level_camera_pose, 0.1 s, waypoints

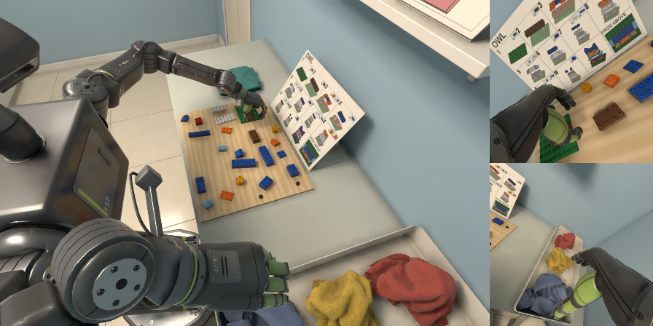R -21 406 86, 0 100 0, 99 0 16, 96, tips 15 -12 123, 21 106 124, 4 106 125, -13 107 122, -28 104 102. L 20 747 802, 0 100 0, -95 0 -30, 43, tips 15 -17 124, 24 -75 125, 6 -76 125, -10 -40 66, -22 -39 59. Base. Camera 820, -2 80 60, 100 3 0
R495601271500600500599500516096t500500500i500500500m500500500r500500500l500500500 L505687451500600500405500470043t500500500i500500500m500500500r500500500l500500500 B500500500

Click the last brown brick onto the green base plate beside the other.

L505688441501600501404501473043r500500499l501501500 B500499500
